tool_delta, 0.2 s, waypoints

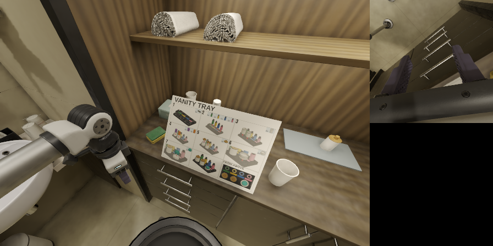R -206 421 228, 0 100 1, -63 -1 78, 62. Base. Camera 649, 0 67 74, 100 0 0

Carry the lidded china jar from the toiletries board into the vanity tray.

R500499500500500500500 B494470444
